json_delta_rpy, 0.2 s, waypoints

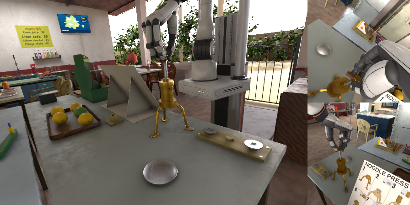R 475 215 1098, -1 -3 -100, 98 19 -1, 13, tips 22 45 177, 34 80 178, 10 78 178, -14 61 80, -31 59 72. Base. Camera 798 739 1115, -43 -85 -30, -88 47 -9

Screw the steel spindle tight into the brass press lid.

{"arm": {"position": {"x": -0.5, "y": -0.9, "z": -1.5}, "rotation": {"roll": -0.2, "pitch": 0.5, "yaw": -13.1}, "grip": 0.00, "thumb": {"thumb_x": 0.8, "thumb_y": 15.4, "thumb_z": -4.2}, "index": {"index_x": -1.4, "index_y": -6.5, "index_z": -2.2}, "middle": {"middle_x": -1.1, "middle_y": -9.3, "middle_z": -4.4}, "ring": {"ring_x": -0.4, "ring_y": -0.3, "ring_z": 0.1}, "little": {"little_x": 0.6, "little_y": -0.2, "little_z": 0.6}}}
